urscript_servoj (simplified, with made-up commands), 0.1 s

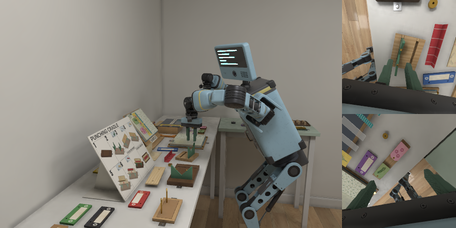R joints 138 83 -78 125 111 -114 90, 344 -397 216, 1 0 -100, -69 -73 0, 110. L joints -24 130 54 113 109 -77 122, 466 267 118, 0 1 -100, 93 -37 -1, 28. Torso joints 380. Base. Camera 474 1793 562, 7 -98 -19, -100 -7 -1
right: servoj([2.4116, 1.4480, -1.3548, 2.1821, 1.9337, -1.9835, 1.5709])
right: rq_move(0)
left: servoj([-0.4110, 2.2716, 0.9461, 1.9774, 1.9090, -1.3426, 2.1302])
left: rq_move(189)
set_torso([0.380])
set_base([0.000, 0.000, 0.0000])

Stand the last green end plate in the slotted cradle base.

right: servoj([2.4119, 1.4491, -1.3544, 2.1820, 1.9339, -1.9833, 1.5700])
left: servoj([-0.4242, 2.2730, 0.9369, 1.9827, 1.8954, -1.3206, 2.1433])
